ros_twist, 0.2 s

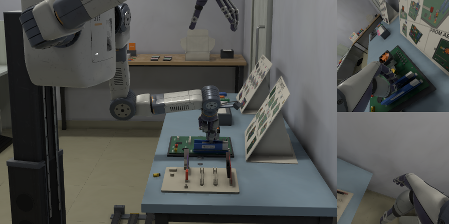R 452 17 1336, 0 0 -100, 100 0 0, 96, tips 15 -12 123, 21 106 124, 4 106 125, -13 107 122, -28 104 102. L 343 540 854, -5 1 -100, 21 -98 -2, 2, tips 14 -38 124, 24 -55 125, 6 -55 126, -10 -43 56, -22 -41 51. Base. Camera 749 -1410 1431, -28 93 -23, 96 29 0

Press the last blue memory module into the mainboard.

right_twist: {linear: {x: 0.000, y: 0.000, z: 0.000}, angular: {x: 0.00, y: 0.00, z: 0.00}}
right_gripper: {position: 0.096}
right_thumb: {thumb_x: 0.000, thumb_y: 0.000, thumb_z: 0.000}
right_index: {index_x: 0.000, index_y: 0.000, index_z: 0.000}
right_middle: {middle_x: 0.000, middle_y: 0.000, middle_z: 0.000}
right_ring: {ring_x: 0.000, ring_y: 0.000, ring_z: 0.000}
right_little: {little_x: 0.000, little_y: 0.000, little_z: 0.000}
left_twist: {linear: {x: -0.006, y: -0.001, z: -0.016}, angular: {x: 0.01, y: -0.11, z: 0.01}}
left_gripper: {position: 0.000}
left_thumb: {thumb_x: 0.000, thumb_y: 0.000, thumb_z: 0.000}
left_index: {index_x: 0.000, index_y: 0.000, index_z: 0.000}
left_middle: {middle_x: 0.000, middle_y: 0.000, middle_z: 0.000}
left_ring: {ring_x: 0.000, ring_y: 0.000, ring_z: 0.000}
left_little: {little_x: 0.000, little_y: 0.000, little_z: 0.000}
cmd_vel: {linear: {x: 0.000, y: 0.000}, angular: {z: 0.00}}
